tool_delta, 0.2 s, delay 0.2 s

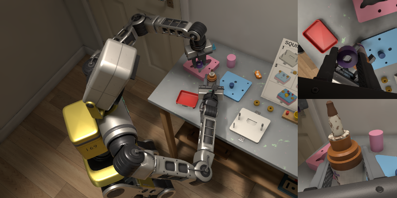R 101 1302 965, 16 10 98, 99 0 -16, 43. L 44 1212 981, 1 100 0, 96 -1 27, 32. Base. Camera 1409, -13 82 55, 99 15 0

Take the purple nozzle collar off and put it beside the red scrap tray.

R500500500500500500489 L543458577501500539489 B500500500
